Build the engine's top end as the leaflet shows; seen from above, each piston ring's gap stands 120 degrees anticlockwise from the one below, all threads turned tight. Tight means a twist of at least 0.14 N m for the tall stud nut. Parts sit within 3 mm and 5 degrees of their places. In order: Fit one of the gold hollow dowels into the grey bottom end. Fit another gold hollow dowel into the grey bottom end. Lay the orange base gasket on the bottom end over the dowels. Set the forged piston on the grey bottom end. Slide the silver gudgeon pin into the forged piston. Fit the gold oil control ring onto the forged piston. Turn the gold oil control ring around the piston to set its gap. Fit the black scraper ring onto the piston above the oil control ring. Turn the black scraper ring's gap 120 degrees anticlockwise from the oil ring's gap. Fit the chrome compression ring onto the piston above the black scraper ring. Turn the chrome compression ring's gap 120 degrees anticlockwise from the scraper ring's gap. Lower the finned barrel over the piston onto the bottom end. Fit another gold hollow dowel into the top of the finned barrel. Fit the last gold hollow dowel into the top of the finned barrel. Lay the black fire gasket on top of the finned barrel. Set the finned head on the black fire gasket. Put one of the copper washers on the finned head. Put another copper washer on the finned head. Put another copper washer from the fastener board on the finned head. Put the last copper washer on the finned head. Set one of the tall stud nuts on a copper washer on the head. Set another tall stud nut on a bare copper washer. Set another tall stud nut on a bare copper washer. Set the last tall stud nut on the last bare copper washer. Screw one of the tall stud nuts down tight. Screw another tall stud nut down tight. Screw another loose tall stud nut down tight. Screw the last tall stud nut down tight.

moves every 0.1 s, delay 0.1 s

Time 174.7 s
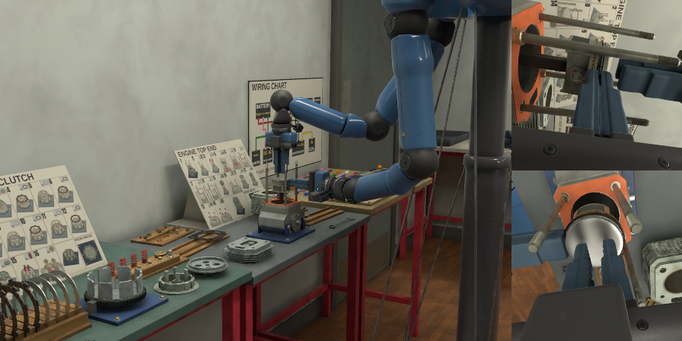C509 R518587775500600500415500552014e595549782 L525593770417499556502400500001e605561672

R500500500
hold
R500500500500499500486
R500500500500493500500
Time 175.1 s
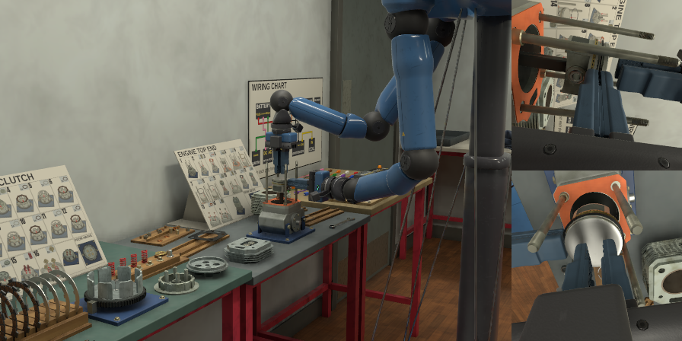C509 R518587776500600500415500552014e595549782 L525593770417499556502400500001e605561672

R500500500500486500500
R500500500500478500500
R499500500500473500500
R499500500500470500500
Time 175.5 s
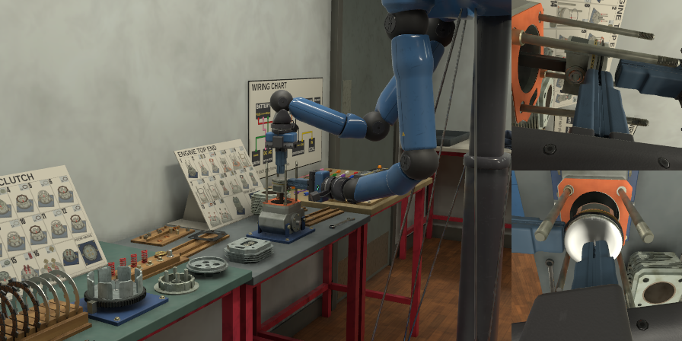C509 R518587776500600500404500528000e595549782 L525593770417499556502400500001e605561672

R499500501500469500500
R499501501500469500500
R499501500500469500500
R499500500500470500500
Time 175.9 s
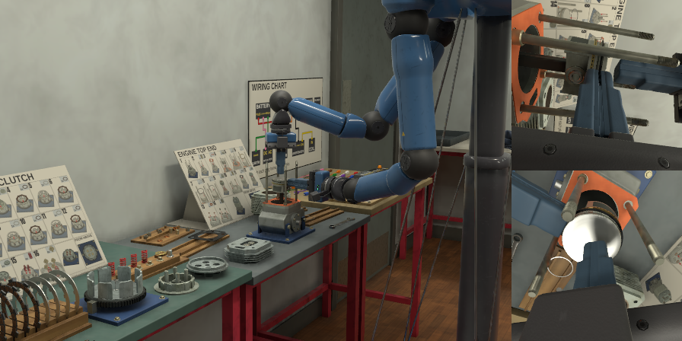C509 R517587776500600500402500481000e594548782 L525593770417499556502400500001e605561672

R499500501500470500500
R499500501500469500500
R499500501500469500500
R499500501500469500500 L499501500499500499500
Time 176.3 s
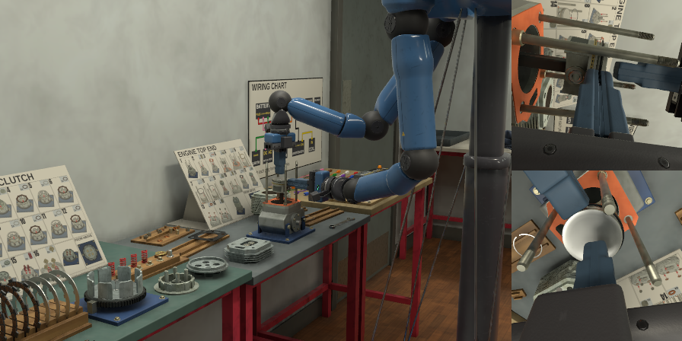C509 R516587776500600500422500438000e594548782 L525593770417499556502400500001e605561672

R497501501500470500500
R490502502500471500500
R483502504500473500500 L499502501499500499500
R482502504500479501500
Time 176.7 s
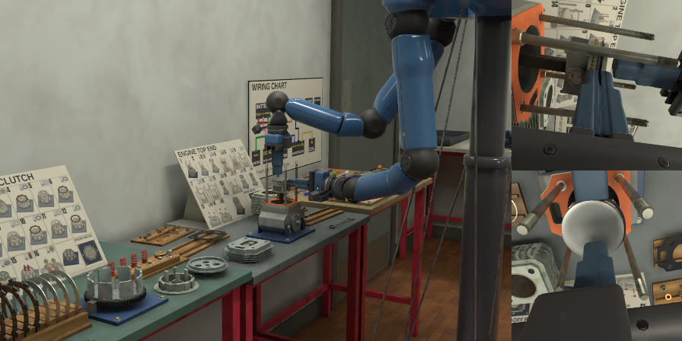C509 R514588777500600500457500410000e592547782 L524593770417500556501400501001e605561672

R485503503500485501500 L498502501499500499500
R489505502500492500500
R492506502500497500500
R496504501
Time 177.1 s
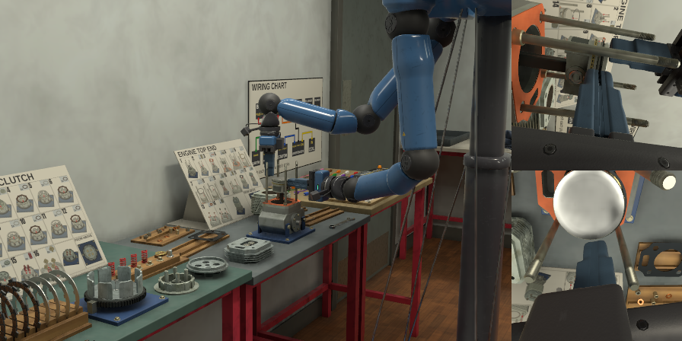C509 R508589778500600500475500403000e587543783 L524593770417500556501400501001e605561672

R498501501
hold
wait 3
R499501500
R498501500
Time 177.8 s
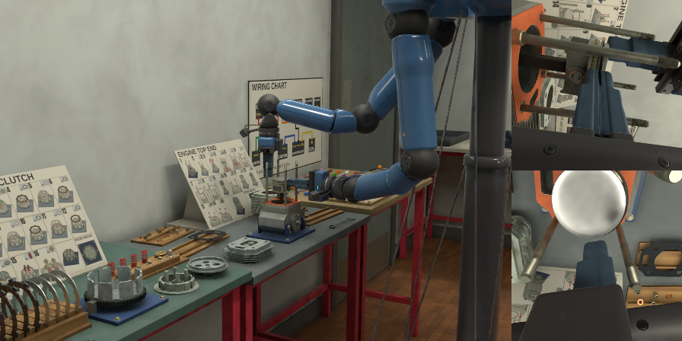C509 R507590778500600500476500403000e586543783 L524593770417500556501400501001e605561672

hold
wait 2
R500501501
R500503501
R501504501
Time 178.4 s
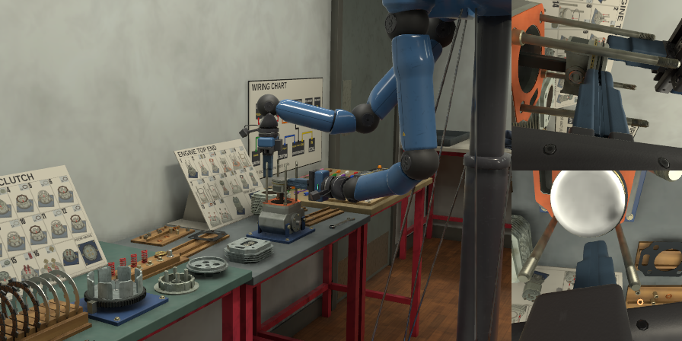C509 R507590778500600500476500403000e586543783 L524593770417500556501400501001e605561672

R501503500
R500502500
R500501500
R501501500
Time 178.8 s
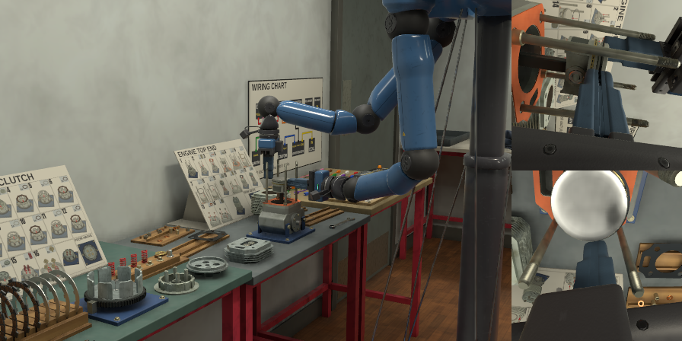C509 R507592778500600500476500403000e587543783 L524593770417500556501400501001e605561672

R500501500
R500502500
R500502500
R500503500
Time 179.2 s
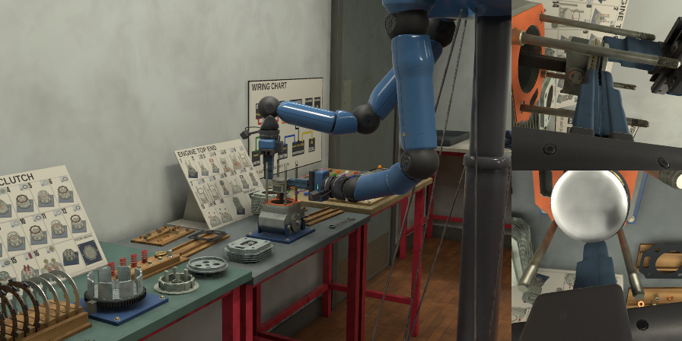C509 R507592778500600500476500403000e587543783 L524593770417500556501400501001e605561672

hold
R500504501
hold
R500505501
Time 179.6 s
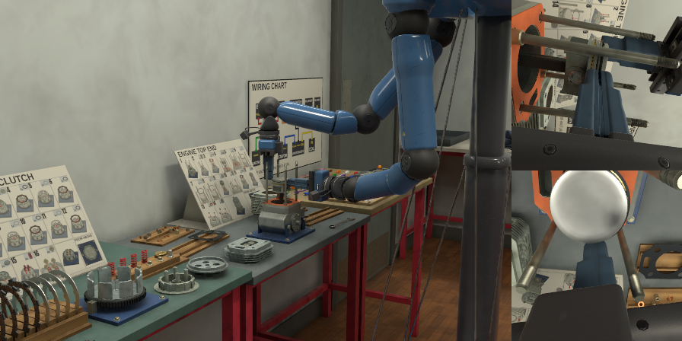C509 R507592778499600500476500403000e587543783 L524593770417500556501400501001e605561672

R500506501
R500506501
R500507501
hold
hold
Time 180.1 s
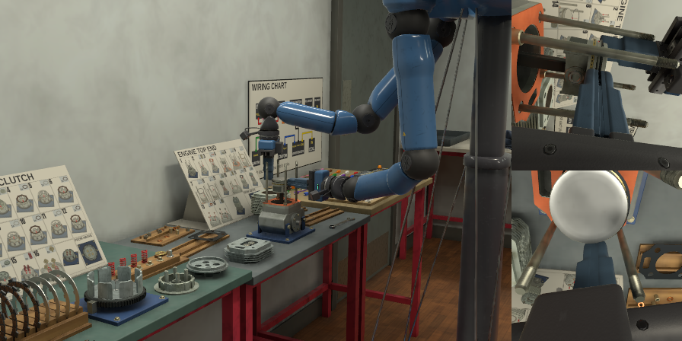C509 R507593778500600500476500403000e586543783 L524593770417500556500400501001e605561672

R500508501 L499504500
R500509501500501500500
L499505500
R500510501500501500500 L499505500498501499500
R500511501 L499506500
R500512502500501500500
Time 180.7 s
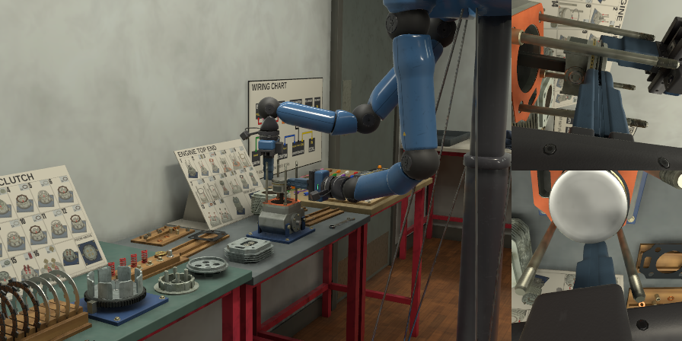C509 R507593778499600500475500403000e586543783 L524593770417500556500400500001e605561672

R500512502500503500500
R500512503500505499500 L499506500498502499500
R500512504500505499500
R501512504500505500500 L499506499498502499500
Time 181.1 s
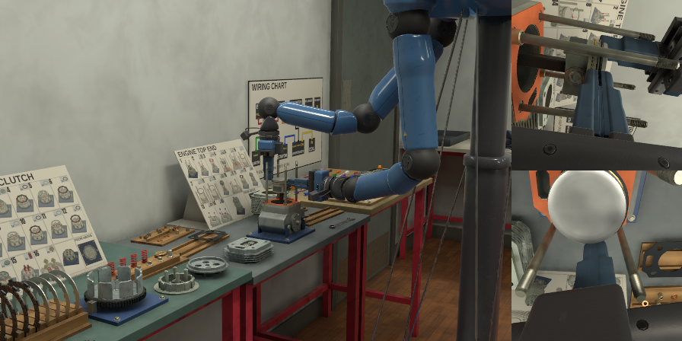C509 R507593779500600499471499404000e586543783 L524593770418500557500400500001e605561672

R501511504501505500500
R501511505501505500500 L499506499497502499500
R501511505501505500500
R501511505501506500500 L499506499498502500500
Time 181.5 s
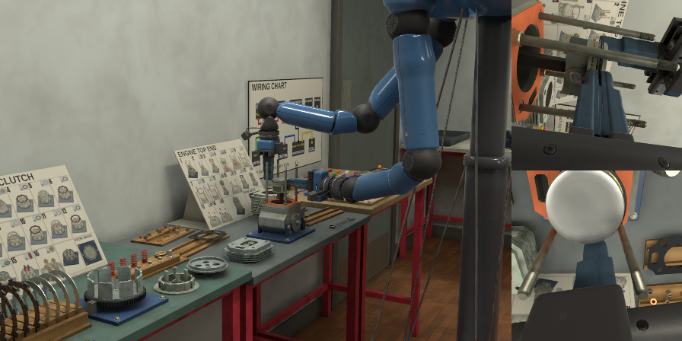C509 R507593779500600499465499407000e586543783 L524593770420500559500400500001e606561671

R502512506501506500500 L499506499498502500500
R502512506501505500500
R502512506501505499500 L499506499498502499500
R502512507501505499500
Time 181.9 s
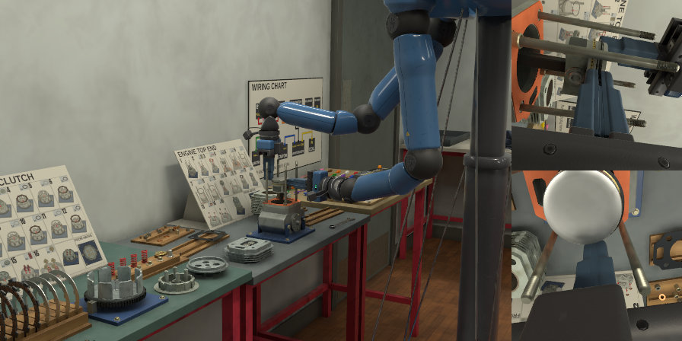C509 R507593779499600499457499410000e587543784 L524593770421500561501400500001e607561671

R503511507501505500500 L499506499497502499500
R503511507501505500500
L499506499
hold
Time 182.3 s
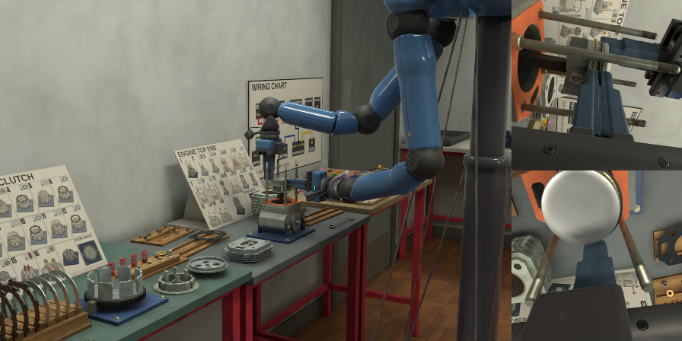C509 R508593780499600498451498413000e587544784 L524593770423500564500400501001e608561671

R502512506502501499500
hold
hold
R502510505501499499500 L499505499
R501507505501497499500 L499504499
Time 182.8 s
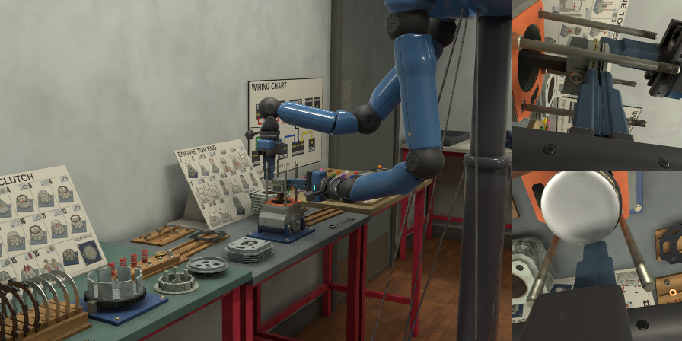C509 R508593780499600499450498413000e587543784 L524593770423500564500400501001e608561671

R501506504502496499500
R501504504502496500500 L500503499499499500500
R500502503501496500500 L500502500499498500500
R500500503501496500500 L500501500
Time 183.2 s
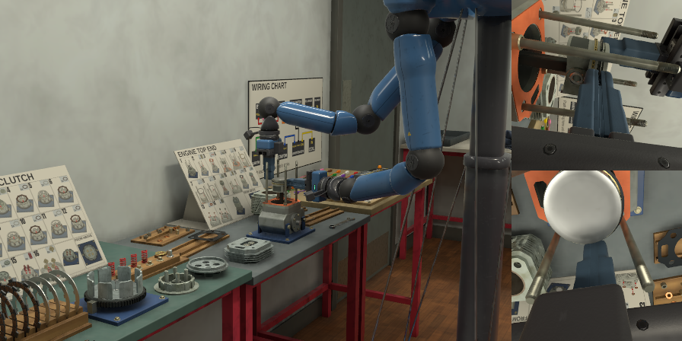C509 R508593780500600499454499411000e587543784 L524593770423500564500400501001e608561671

R500497503501497500500 L500500500499498500500
R500494501 L500500500500498500500
R499492500500499500500 L500499500
R499493499500498500500 L500498500500498500500
